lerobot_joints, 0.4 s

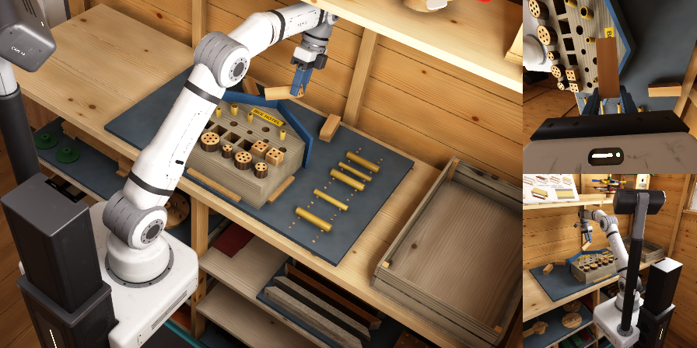R joints 6 35 63 -3 102 -98, 611 -69 1088, -36 -1 -93, 93 4 -36, 33. Torso joints 441. Base. Camera -523 -658 2049, 60 36 -71, 58 -81 9
{"j1.pos": 6.0, "j2.pos": 35.3, "j3.pos": 63.4, "j4.pos": -2.8, "j5.pos": 102.0, "j6.pos": -98.3, "grip.pos": 30, "t1.pos": 440.9, "forward.pos": 0.0, "left.pos": 0.0, "turn_left.pos": 0.0}

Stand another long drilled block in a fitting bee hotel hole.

{"j1.pos": -0.5, "j2.pos": 28.4, "j3.pos": 75.4, "j4.pos": -16.5, "j5.pos": 99.8, "j6.pos": -89.8, "grip.pos": 0, "t1.pos": 440.9, "forward.pos": -0.2, "left.pos": 0.0, "turn_left.pos": 0.0}
